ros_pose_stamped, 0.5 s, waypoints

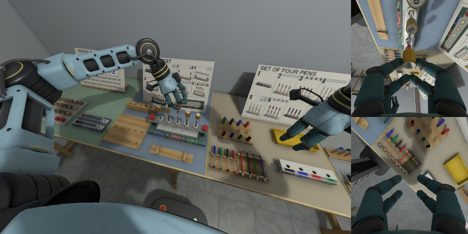R 391 -278 258, 0 0 -100, 76 -65 0, 30, tips 19 -23 131, 19 23 131, -19 24 131, -19 -23 131. L 479 90 234, 5 -50 -87, 100 9 0, 22, tips 18 18 131, 19 -20 131, -19 -6 127, -19 6 127. Base. Head 15 50. Camera 128 20 567, 62 17 -77, 26 -97 0
right_pose: {position: {x: 0.3909, y: -0.2783, z: 0.2582}, orientation: {x: 0.908, y: 0.419, z: 0.001, w: 0.000}}
right_gripper: {position: 0.0298}
right_thumb: {thumb_x: 0.0185, thumb_y: -0.0228, thumb_z: 0.1312}
right_index: {index_x: 0.0186, index_y: 0.0232, index_z: 0.1312}
right_middle: {middle_x: -0.0186, middle_y: 0.0235, middle_z: 0.1310}
right_ring: {ring_x: -0.0186, ring_y: -0.0235, ring_z: 0.1311}
left_pose: {position: {x: 0.4792, y: 0.0901, z: 0.2342}, orientation: {x: 0.652, y: 0.713, z: -0.173, w: 0.193}}
left_gripper: {position: 0.0220}
left_thumb: {thumb_x: 0.0184, thumb_y: 0.0183, thumb_z: 0.1311}
left_index: {index_x: 0.0186, index_y: -0.0199, index_z: 0.1312}
left_middle: {middle_x: -0.0186, middle_y: -0.0059, middle_z: 0.1275}
left_ring: {ring_x: -0.0186, ring_y: 0.0062, ring_z: 0.1271}
base: {forward: 0.0000, left: 0.0000, turn_left: 0.000}
head: {pan: 0.263, tilt: 0.871}

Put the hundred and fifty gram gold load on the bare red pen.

right_pose: {position: {x: 0.3910, y: -0.2780, z: 0.2582}, orientation: {x: 0.908, y: 0.419, z: 0.000, w: 0.001}}
right_gripper: {position: 0.0302}
right_thumb: {thumb_x: 0.0186, thumb_y: -0.0234, thumb_z: 0.1318}
right_index: {index_x: 0.0186, index_y: 0.0238, index_z: 0.1311}
right_middle: {middle_x: -0.0186, middle_y: 0.0224, middle_z: 0.1312}
right_ring: {ring_x: -0.0186, ring_y: -0.0232, ring_z: 0.1310}
left_pose: {position: {x: 0.4792, y: 0.0901, z: 0.2162}, orientation: {x: 0.650, y: 0.715, z: -0.175, w: 0.190}}
left_gripper: {position: 0.0071}
left_thumb: {thumb_x: 0.0184, thumb_y: 0.0093, thumb_z: 0.1281}
left_index: {index_x: 0.0186, index_y: -0.0050, index_z: 0.1262}
left_middle: {middle_x: -0.0186, middle_y: -0.0060, middle_z: 0.1265}
left_ring: {ring_x: -0.0186, ring_y: 0.0053, ring_z: 0.1271}
base: {forward: 0.0000, left: -0.0004, turn_left: 0.000}
head: {pan: 0.263, tilt: 0.870}
